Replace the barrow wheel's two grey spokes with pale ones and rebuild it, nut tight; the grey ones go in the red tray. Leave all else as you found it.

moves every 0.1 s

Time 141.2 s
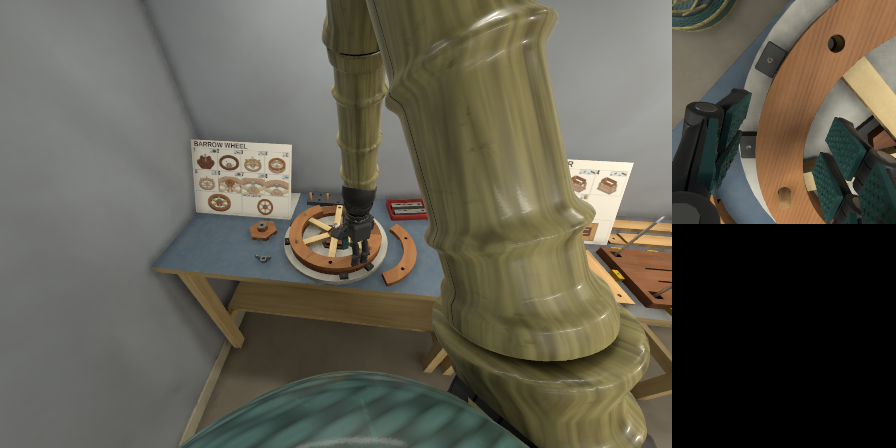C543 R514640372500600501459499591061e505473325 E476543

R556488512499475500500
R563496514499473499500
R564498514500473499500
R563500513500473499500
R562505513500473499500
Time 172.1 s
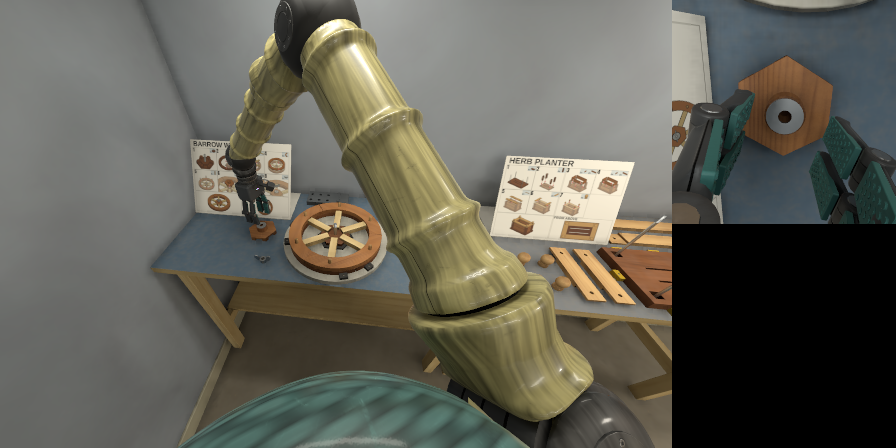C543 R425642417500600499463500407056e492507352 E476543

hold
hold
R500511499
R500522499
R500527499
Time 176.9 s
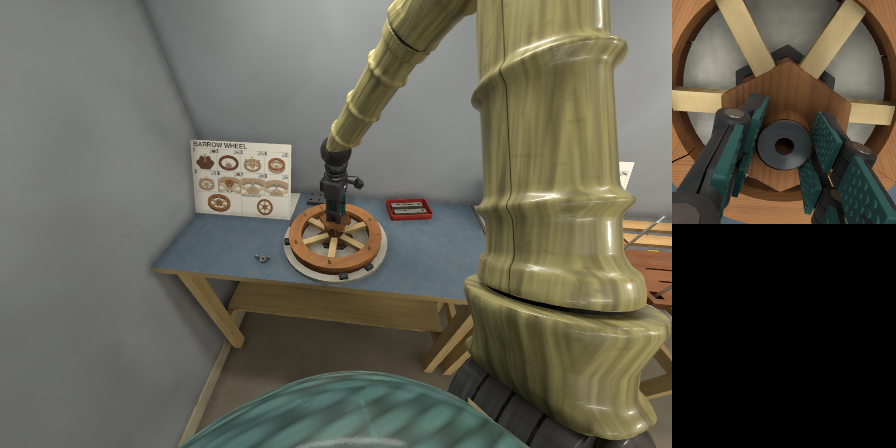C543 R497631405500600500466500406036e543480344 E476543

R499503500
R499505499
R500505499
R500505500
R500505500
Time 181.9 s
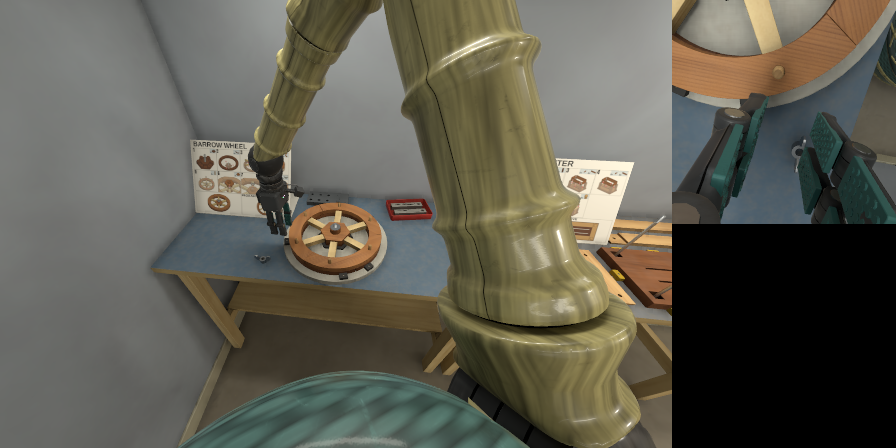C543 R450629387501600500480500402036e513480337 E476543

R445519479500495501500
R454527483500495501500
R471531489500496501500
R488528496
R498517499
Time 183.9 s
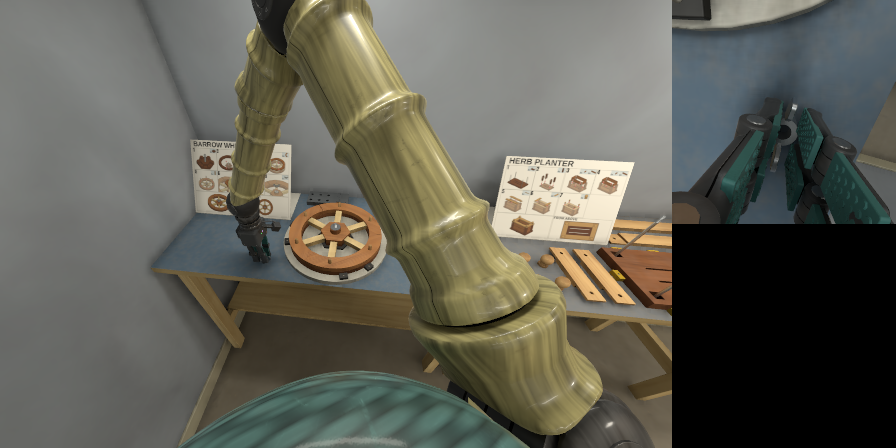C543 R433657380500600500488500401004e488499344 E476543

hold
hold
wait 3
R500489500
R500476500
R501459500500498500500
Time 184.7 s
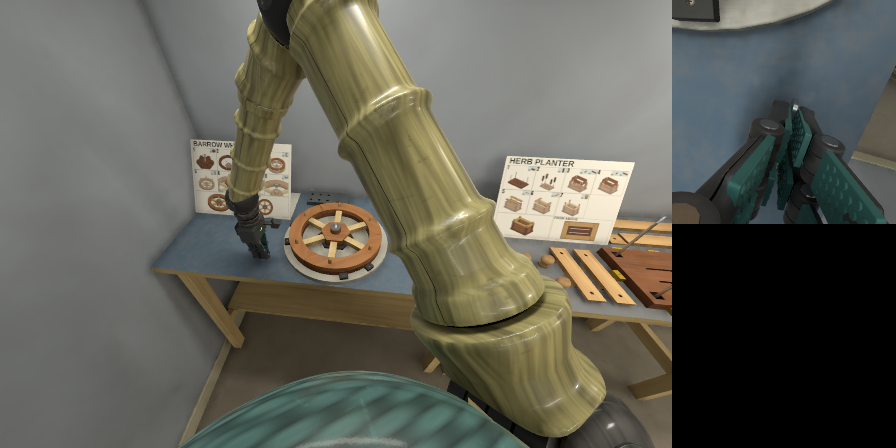C543 R433652381500600500488500401003e490496342 E476543

R506449501500496500500
R521449508499491500500
R538456514499486500500
R551468520499482500500
R558479522499481500500
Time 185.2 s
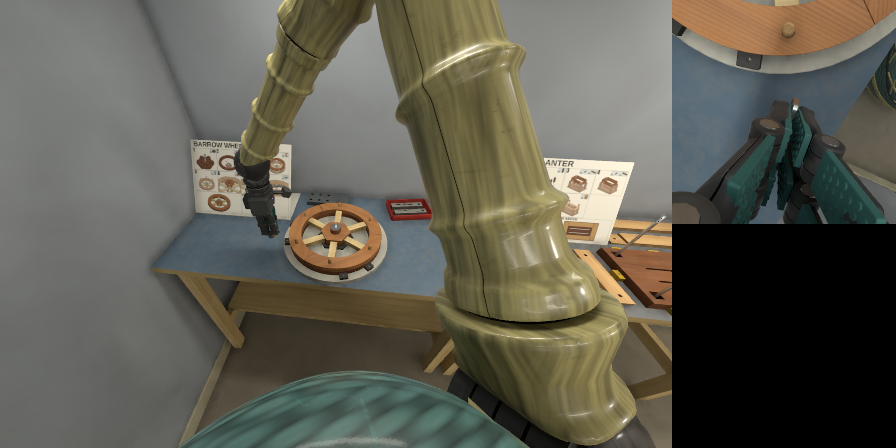C543 R448628386499600500508500400003e515482340 E476543

R560487523500480499500e565498515
R561492523500480499500
R562496524500480499500
R561499523500481499500
R559504523500482499500
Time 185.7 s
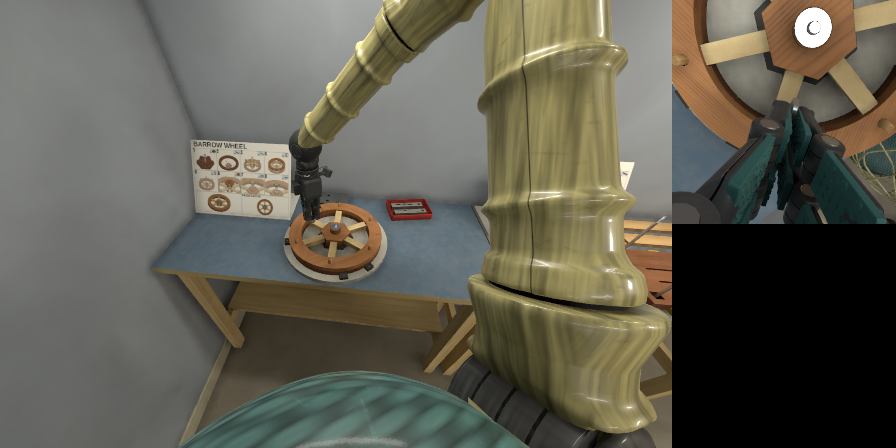C543 R481624399499600500544500410003e550483347 E476543

R553509521500483499500
R536517514500487499500
R517520506501491500500
R505514502
hold
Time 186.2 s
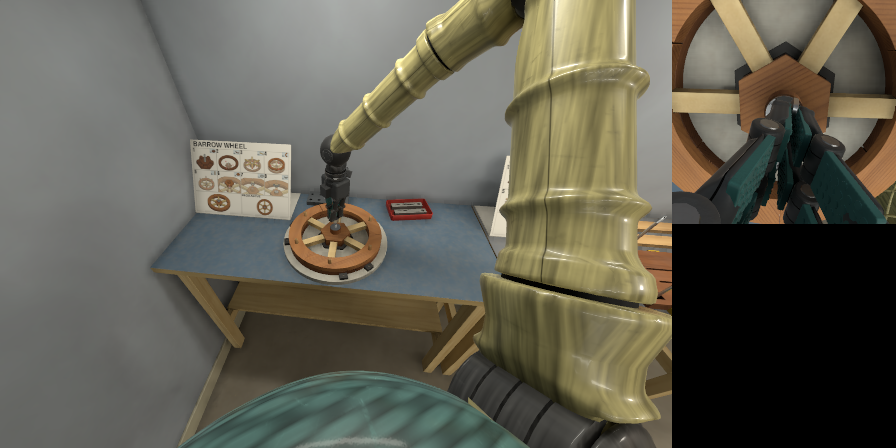C543 R497632405499600500561500421003e565489351 E476543

R500500499500500499500
hold
R499500500
hold
hold
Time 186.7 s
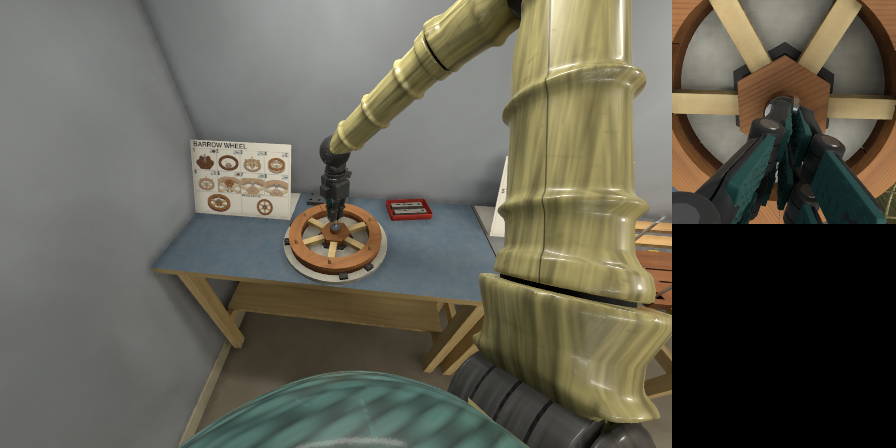C543 R497632405500600500561500421003e564489351 E476543

hold
R499499500
hold
hold
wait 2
R500502500
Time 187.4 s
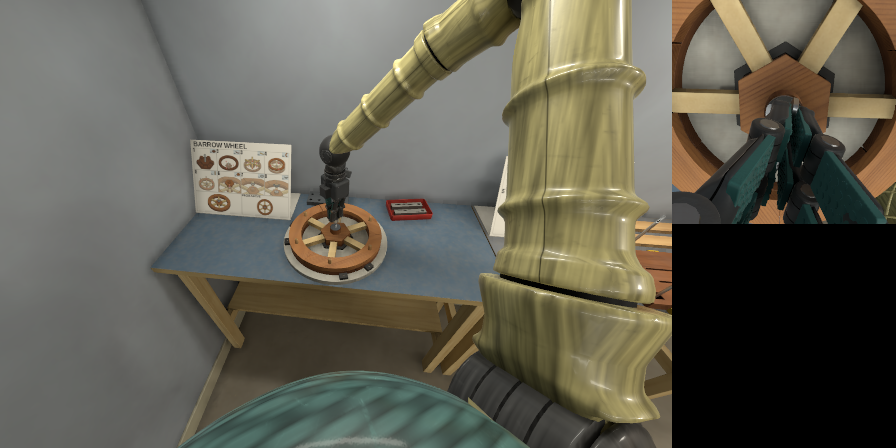C543 R497632405500600500561500421003e564489351 E476543

R500504500
R499505500
R499505500
R500505499
R500505499
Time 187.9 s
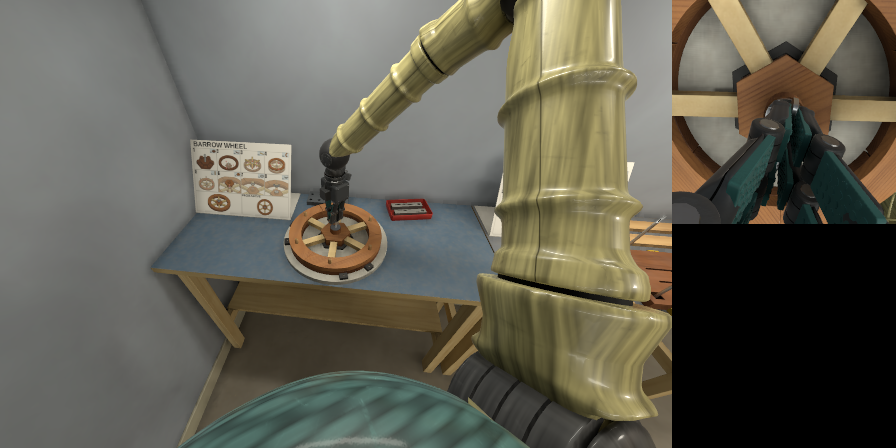C543 R497634405500600500561500421003e562490352 E476543

R500505500
R500505500
R500504499
R500502499
hold
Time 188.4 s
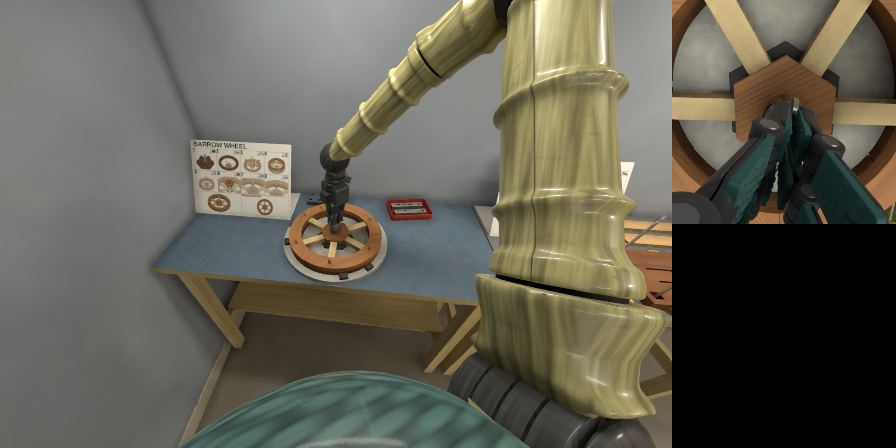C543 R497637405500600500561500421003e561491353 E476543

hold
hold
hold
R500500500
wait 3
R500501500
R500502500
hold
hold
R500503500500524500500
R500503500500549500500
R500503500500559500500
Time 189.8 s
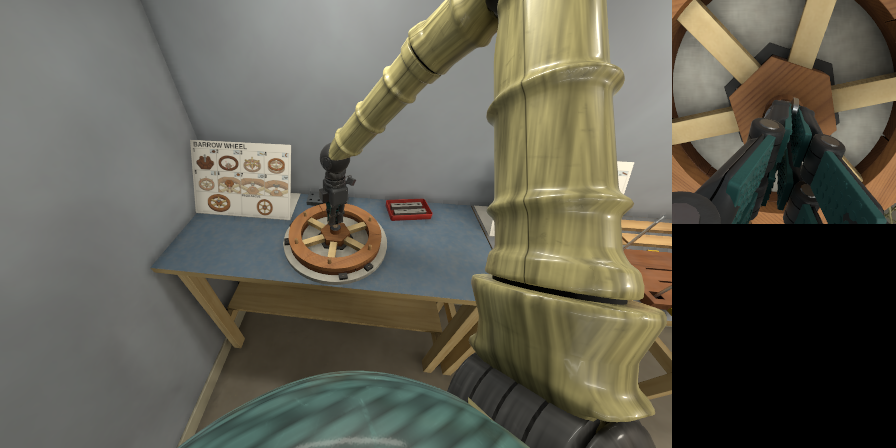C543 R497637405500600500530500405003e554488351 E476543

R500503500500560500500
R500503500500560500500
R500503500500561500500
R500503500500561499500e457493487
R501503500500560499500
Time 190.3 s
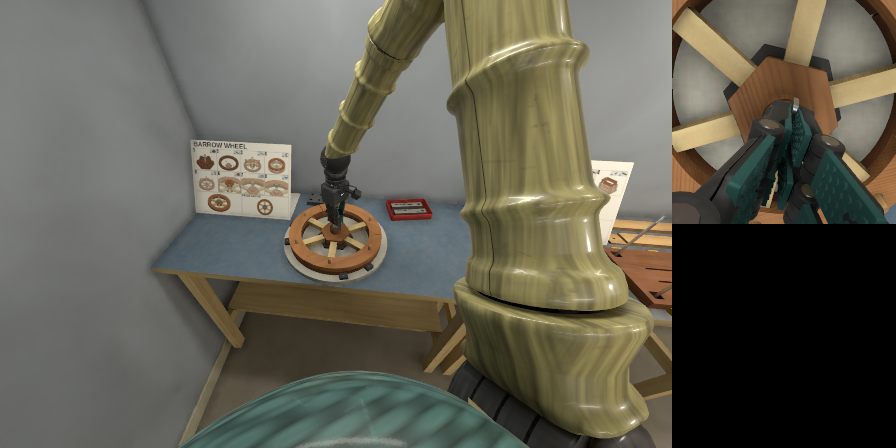C543 R497637405499600500427500432003e532481344 E476543

R501503500500560500500
R501503500500561499500
R500503500500560499500
R500502500500560499500
R501502500500560499500
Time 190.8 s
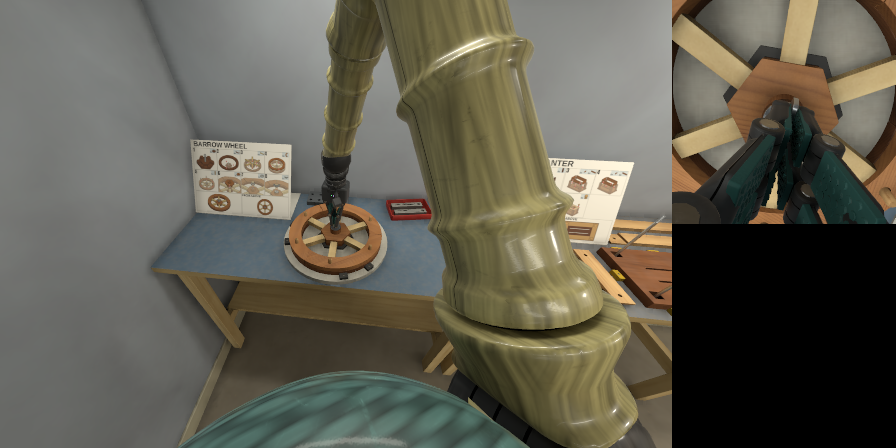C543 R497637405499600500406499535003e510481337 E476543

R501502500500561499500
R500502500500561499500
R500502500500560499500
R500502500500560500500
R500502500501559500500e460517488
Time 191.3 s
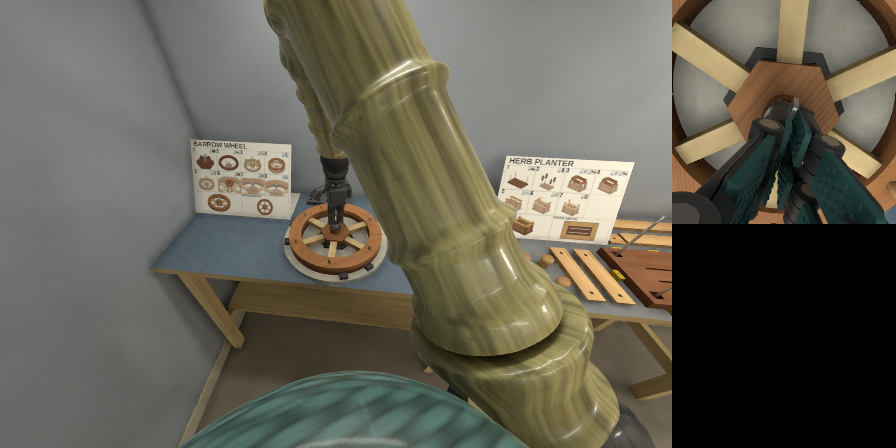C543 R497637405499600500491500600003e486487329 E476543

R500502500501554499500e473512492
R500502500500548499500e488507497
R501502500500539500500e494504499
R501502500500521500500
hold
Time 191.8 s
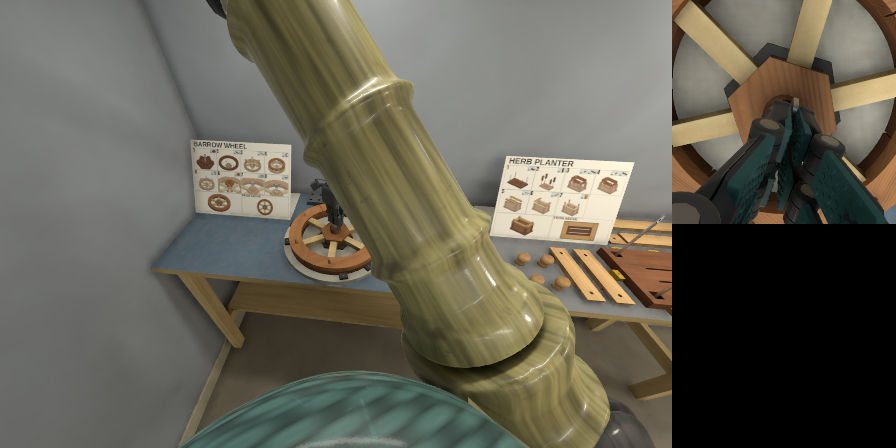C543 R497638405500600500562500579003e478490327 E476543

hold
R500500500
hold
hold
hold
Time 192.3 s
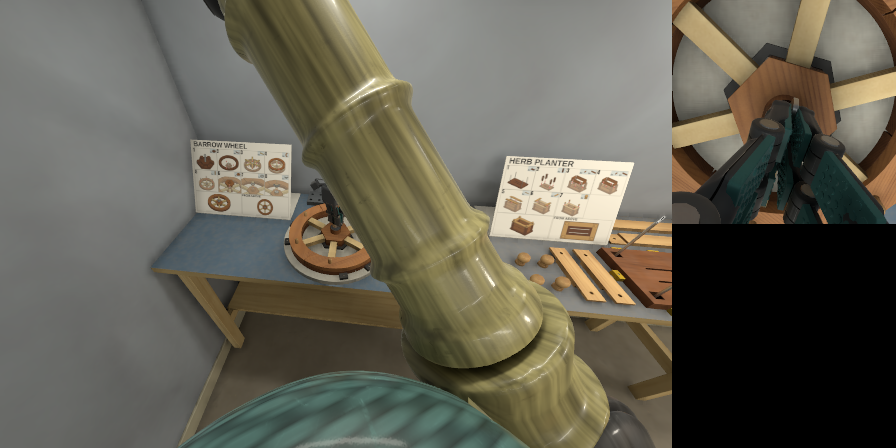C543 R497637405500600500562500578003e478490327 E476543

R500500500500500500528
hold
hold
hold
R500500500500500500534
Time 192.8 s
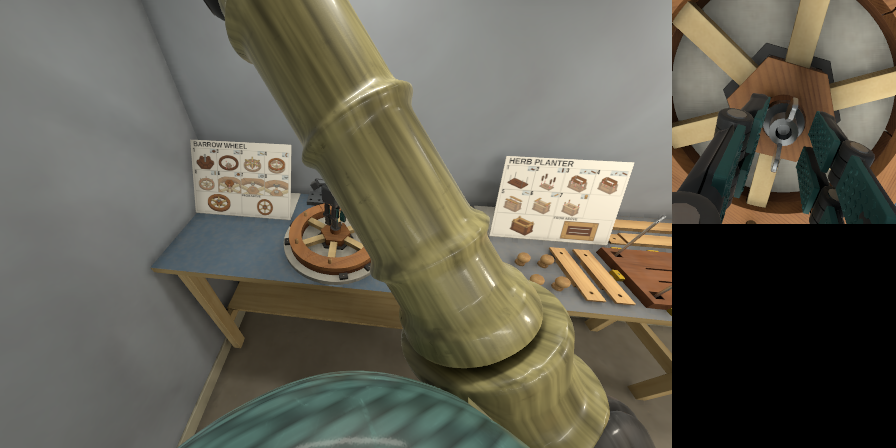C543 R497638405500600500562500578037e478490327 E476543

R500501500500485500500
R500501500500461500500
R501501500500446500500
R501500500500441500500
R500500500500440500500
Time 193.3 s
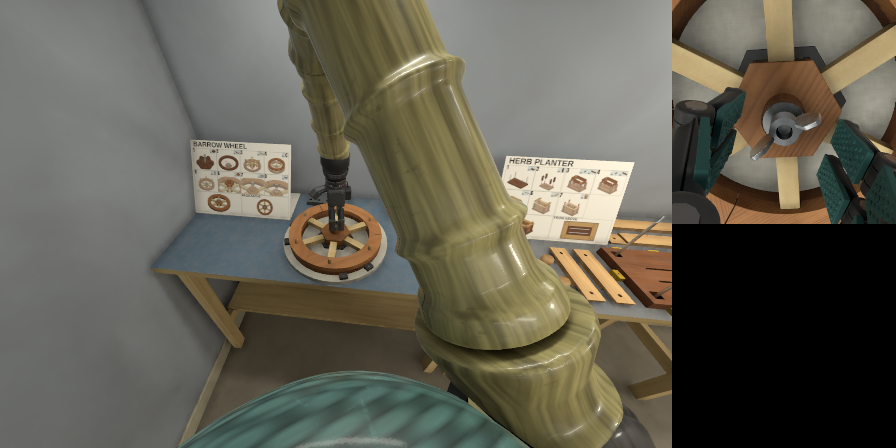C543 R497638405500600500484500599068e492485332 E476543

R499500499500441500500
R499500500500441500500
R500499500500441500500
R500500500499442500500
R500500499499442500500
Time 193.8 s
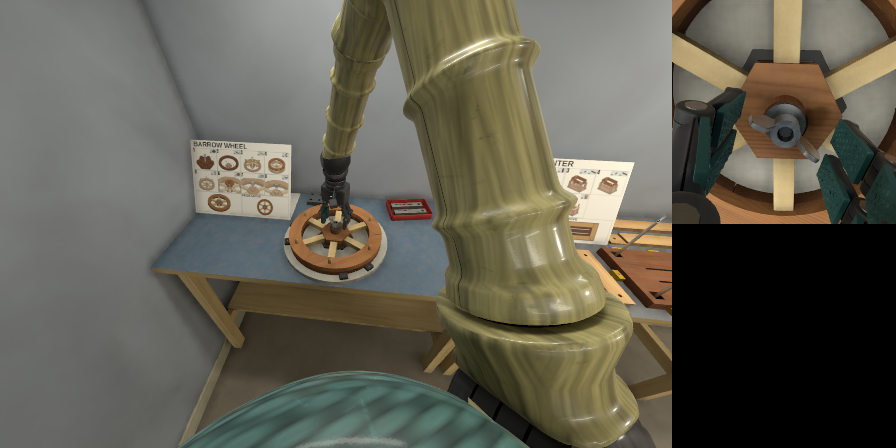C543 R497638405500600500404500529068e515481339 E476543

R499500499500441500500
R499500499500441500500
R499500500500441500500e546506515
R500500500500441500500
R500500500500441500500
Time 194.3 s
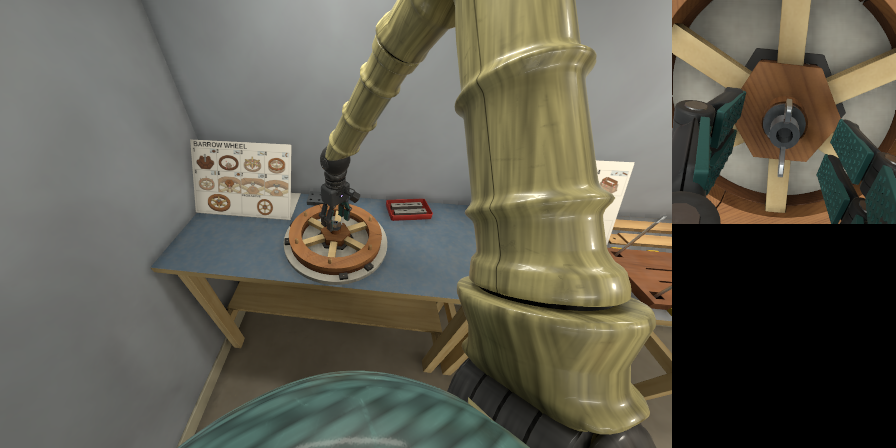C543 R497638405500600500433500426068e538483347 E476543

R499500499500441500500
R499500499500442500500
R500500499499441500500
R500500500499441500500
R500500500500441500500
